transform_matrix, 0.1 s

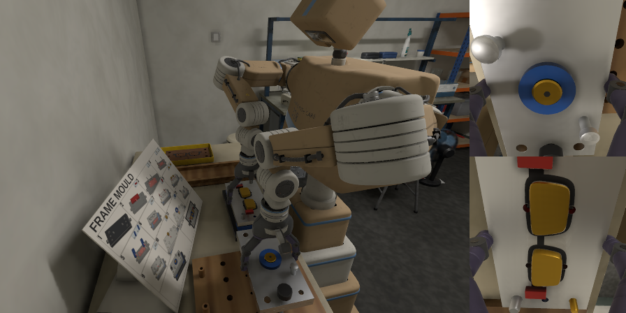R 276 -3 67, 0 -2 -100, -100 1 0, 112, tips 0 -65 146, 0 64 146. L 296 282 93, 0 0 -100, 100 0 0, 113, tips 0 64 147, 0 -65 147. Base. Camera 469 675 605, -19 -86 -47, -98 21 0
right matrix: -0.005 -1.000 0.001 0.276 -1.000 0.005 -0.019 -0.003 0.019 -0.001 -1.000 0.067; gripper: 0.112; thumb: 0.000 -0.065 0.146; index: 0.000 0.064 0.146
left matrix: 0.003 1.000 -0.003 0.296 1.000 -0.003 0.000 0.282 0.000 -0.003 -1.000 0.093; gripper: 0.113; thumb: 0.000 0.064 0.147; index: 0.000 -0.065 0.147
base: 0.000 0.000 0.000

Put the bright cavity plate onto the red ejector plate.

right matrix: -0.004 -1.000 0.003 0.276 -1.000 0.004 -0.019 -0.002 0.019 -0.003 -1.000 0.064; gripper: 0.098; thumb: 0.000 -0.013 0.142; index: 0.000 -0.011 0.129
left matrix: 0.004 1.000 -0.002 0.296 1.000 -0.004 0.002 0.282 0.002 -0.002 -1.000 0.097; gripper: 0.098; thumb: 0.000 0.013 0.143; index: 0.000 0.010 0.131
